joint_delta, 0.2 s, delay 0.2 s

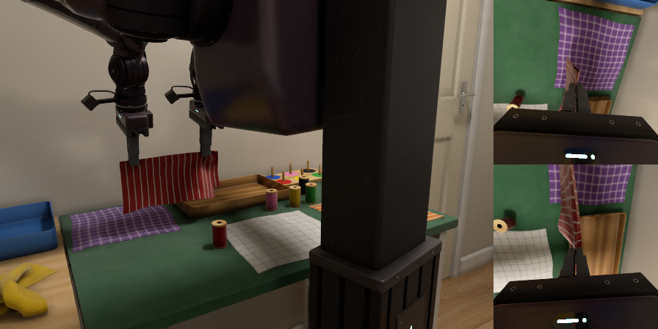R joints 112 25 -117 118 -68 -1 101, 430 -88 966, 18 -4 -98, 96 -19 19, 2. L joints 107 30 -113 111 -68 -1 68, 469 88 966, 18 -4 -98, 96 -20 19, 2. Torso joints 759. Base. Camera -371 459 1164, 74 -63 -24, -66 -76 -2

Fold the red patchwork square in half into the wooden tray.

R520599453508516459405498 L478385520403503488525498 B500500500
